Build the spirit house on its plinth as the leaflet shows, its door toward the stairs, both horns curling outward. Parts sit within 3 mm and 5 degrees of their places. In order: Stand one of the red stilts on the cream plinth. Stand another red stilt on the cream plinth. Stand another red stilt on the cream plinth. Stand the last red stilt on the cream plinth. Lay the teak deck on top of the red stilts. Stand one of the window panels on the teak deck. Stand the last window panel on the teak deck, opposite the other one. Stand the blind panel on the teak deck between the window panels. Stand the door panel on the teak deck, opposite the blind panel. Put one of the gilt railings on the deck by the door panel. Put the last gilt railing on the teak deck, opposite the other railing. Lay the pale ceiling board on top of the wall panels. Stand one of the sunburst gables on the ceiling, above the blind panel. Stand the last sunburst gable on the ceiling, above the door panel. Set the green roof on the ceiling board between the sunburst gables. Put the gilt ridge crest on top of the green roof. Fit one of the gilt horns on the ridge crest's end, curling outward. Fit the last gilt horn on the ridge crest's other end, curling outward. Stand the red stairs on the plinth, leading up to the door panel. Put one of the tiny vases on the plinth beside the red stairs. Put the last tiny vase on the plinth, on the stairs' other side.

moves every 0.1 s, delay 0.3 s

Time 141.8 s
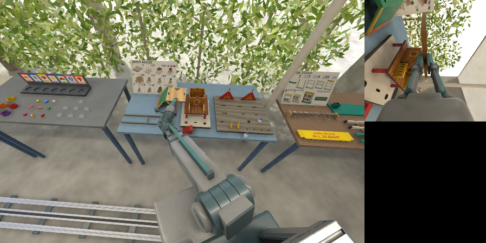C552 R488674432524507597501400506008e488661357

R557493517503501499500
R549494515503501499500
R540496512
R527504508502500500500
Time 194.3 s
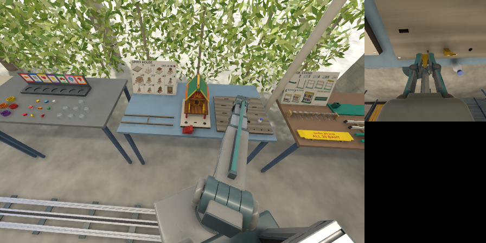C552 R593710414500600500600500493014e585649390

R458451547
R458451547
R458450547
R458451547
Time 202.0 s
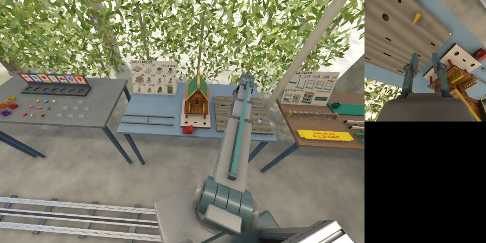C552 R594681424500600500415500447033e585624401

R522542479500526499500
R513540487500516500500
R506532494
R502520498
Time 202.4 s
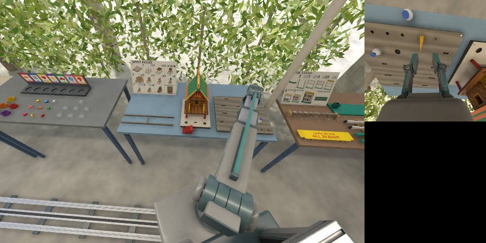C552 R608694412500600500400500497033e595633391

hold
R500503500
hold
hold
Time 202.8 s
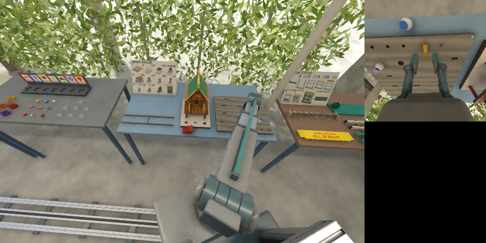C552 R610704410500600500400500507033e598643388

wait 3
R500509500
R500518500
R500527500
R500529501
R500529501
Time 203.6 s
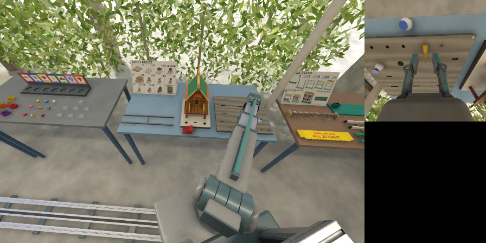C552 R610705410500600500400500506033e598644388

R500528500
R500524500
R500519499
R500512500
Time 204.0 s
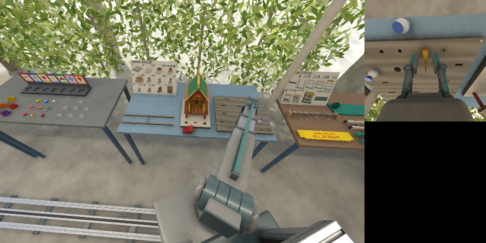C552 R610715410500600500400500506033e598652388

R500506500500500500467
hold
hold
hold
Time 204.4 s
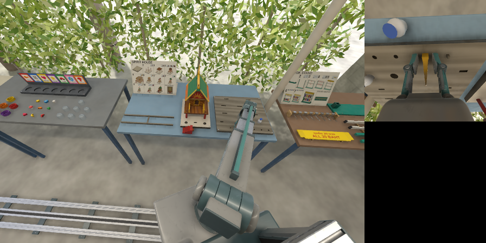C552 R610721410500600500400500506033e598658388

hold
hold
hold
hold
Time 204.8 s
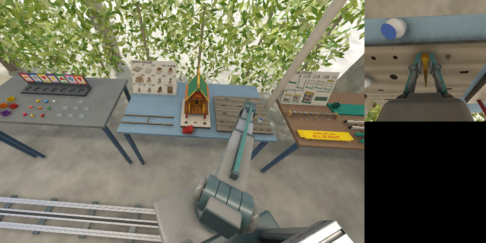C552 R610722410500600500400500506015e598659388

hold
R500495500
R500489500
R500481500
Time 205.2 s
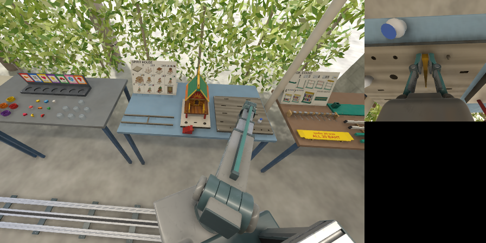C552 R610722410500600500400500506014e598659388

R499476500500499500500
R493471503500493500500
R486469507500485500500
R476467511500474500500
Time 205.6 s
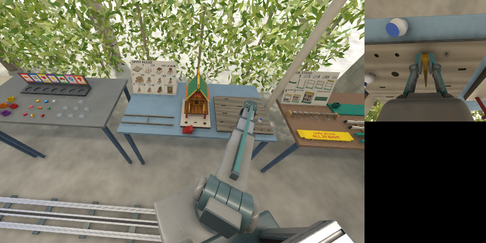C552 R610718410500600500400500506014e598656388

R469466515500466500500
R464465517500460500500
R462464518500457500500
R461464518500456500500
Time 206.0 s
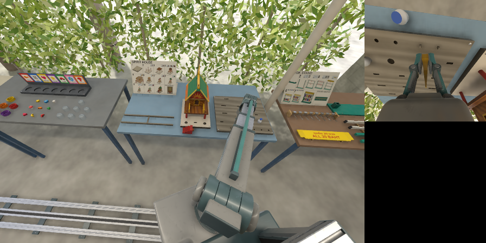C552 R606709412500600500400500492014e595647390

R461463518500456500500
R461463518500456500500
R461464518500456501500
R461464518500456501500
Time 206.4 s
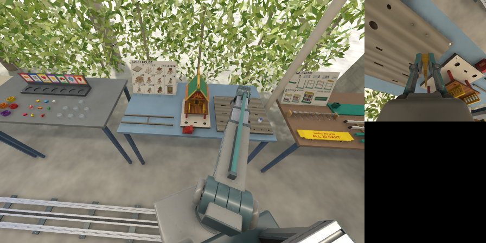C552 R592695418500600500419500441014e584637394

R461464518500456501500
R461463518500456500500
R461463519500456500500
R461464519500457500500
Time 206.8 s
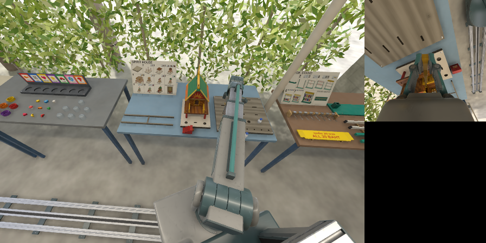C552 R579683424500600500459500409014e573627399

R461464519500457500500
R461464518500456500500
R461464518500456500500
R461464518499456500500
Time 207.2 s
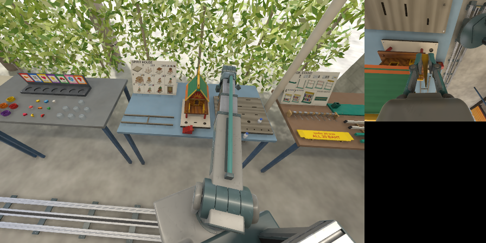C552 R566670431500600500509500400014e562616405

R461464518499456500500
R461463518500456501500
R461463518500456501500
R461463518500457501500
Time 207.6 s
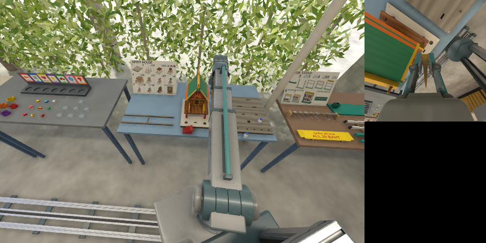C552 R552658437501600500557500418014e551605411

R462465518500458500500
R467469516500462500500
R472476513500468500500
R482491509500478500500
